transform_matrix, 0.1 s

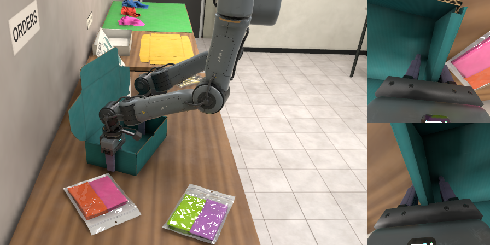R 350 -128 20, 0 0 -100, 23 97 0, 50. L 408 153 25, 0 0 -100, 22 97 0, 40. Base. Camera 79 1286 863, 7 -87 -49, -99 -10 5
right matrix: -0.972 0.234 0.003 0.350 0.234 0.972 -0.001 -0.128 -0.004 0.000 -1.000 0.020; gripper: 0.050
left matrix: -0.975 0.224 0.002 0.408 0.224 0.975 -0.002 0.153 -0.003 -0.002 -1.000 0.025; gripper: 0.040
base: 0.000 0.000 0.000

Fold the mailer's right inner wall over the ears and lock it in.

right matrix: -0.972 0.231 -0.029 0.346 0.233 0.963 -0.138 -0.136 -0.004 -0.141 -0.990 0.006
left matrix: -0.975 0.224 0.003 0.409 0.224 0.975 -0.001 0.155 -0.003 0.000 -1.000 0.026
